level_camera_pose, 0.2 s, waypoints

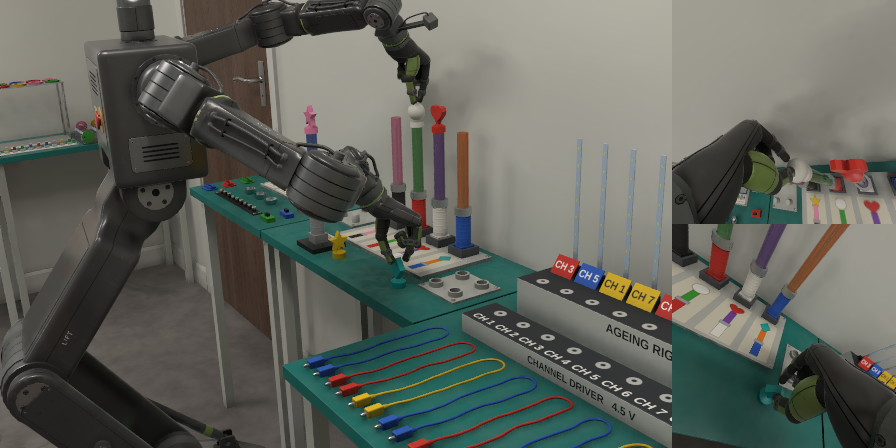R 93 540 1449, -1 100 0, 94 1 35, 6, tips 15 31 123, 16 62 125, 7 44 74, -10 40 65, -22 39 59. L 162 277 1738, 0 100 0, -58 0 -82, 0, tips 15 -36 124, 16 -59 125, 6 -43 70, -9 -40 63, -21 -39 57. Base. Camera 1352, -2 31 95, 100 6 0
R523635612499600500594501535006t500500500i500500500m500500500r500500500l500500500 L541569685500600500442500418000t500500500i500500500m500500500r500500500l500500500 B500500500

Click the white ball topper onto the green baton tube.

R523639612500600500594500535002t500503500i500497500m500500501r500500501 L540566685500600500442500419031t500522500i499482501m500499503r500500502l500500502
